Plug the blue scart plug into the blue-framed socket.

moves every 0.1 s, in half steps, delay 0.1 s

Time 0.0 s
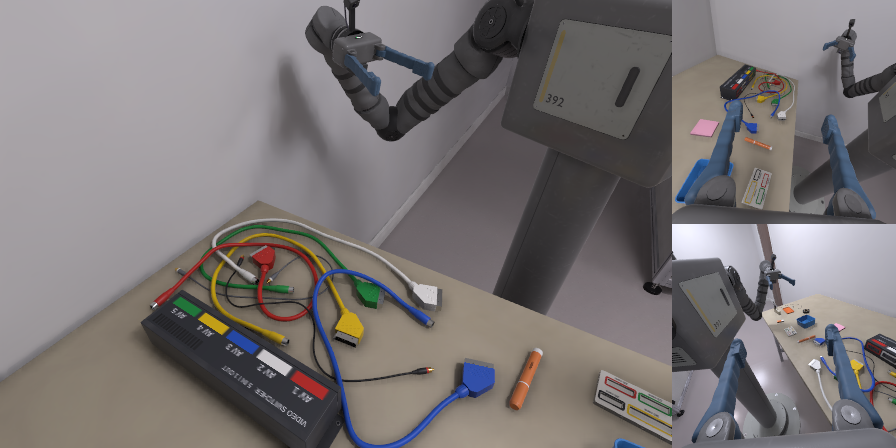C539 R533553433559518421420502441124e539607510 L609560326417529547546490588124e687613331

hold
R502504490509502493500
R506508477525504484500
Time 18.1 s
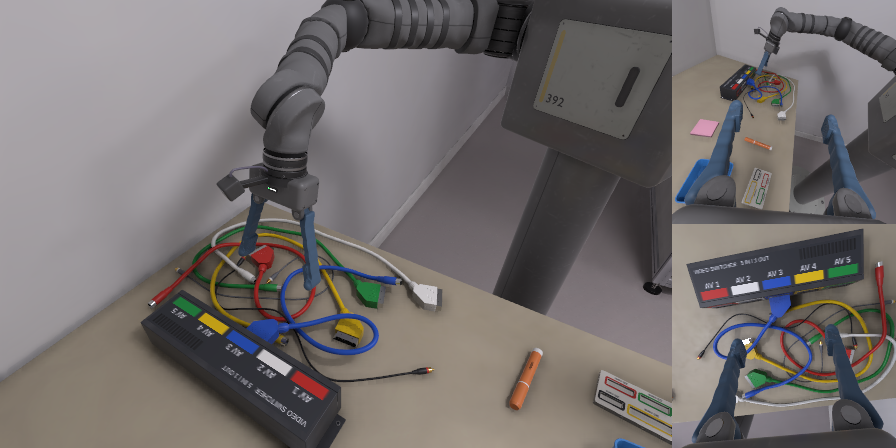C539 R475608363487597482416499554124e503532455 L609560326417529547546490588124e687613331

hold
hold
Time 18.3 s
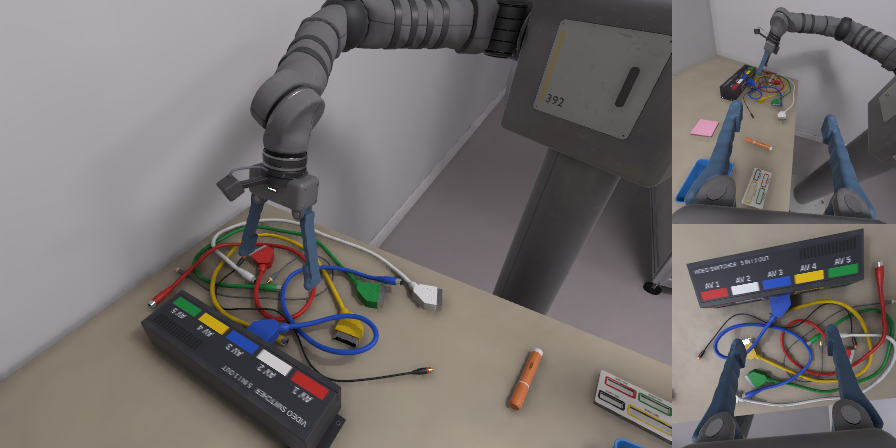C539 R475608363487597482416499554124e503532455 L609560326417529547546490588124e687613331

hold
hold
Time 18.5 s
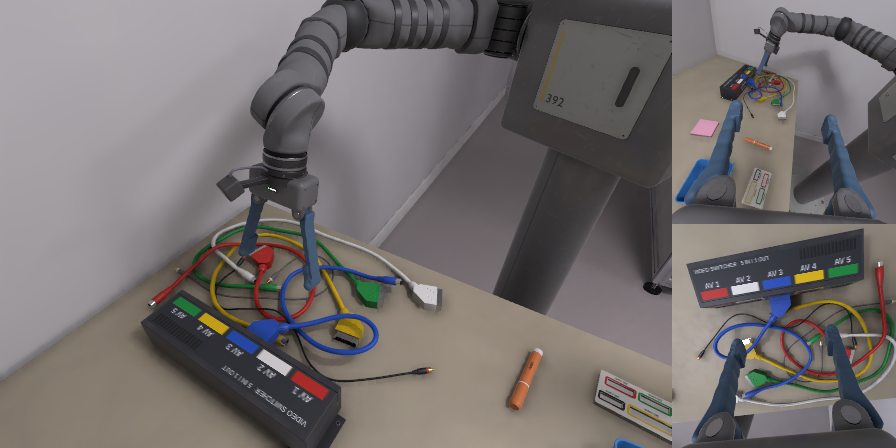C539 R475608363487597482416499554124e503532455 L609560326417529547546490588124e687613331

hold
hold
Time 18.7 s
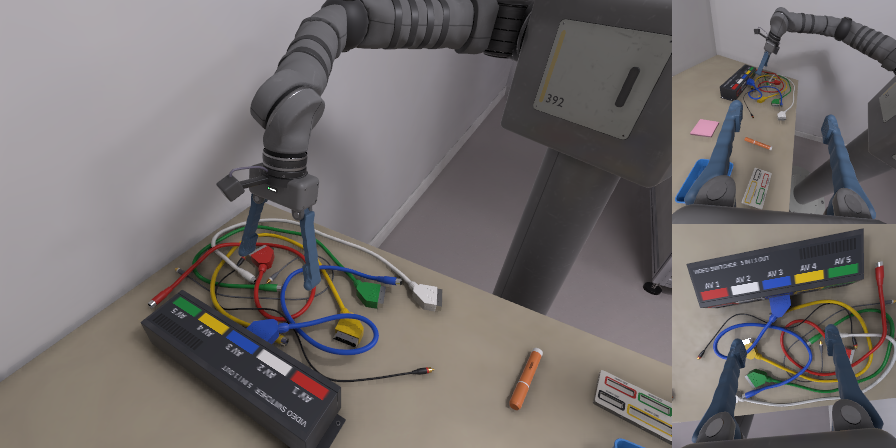C539 R475608363487597482416499554124e503532455 L609560326417529547546490588124e687613331

done
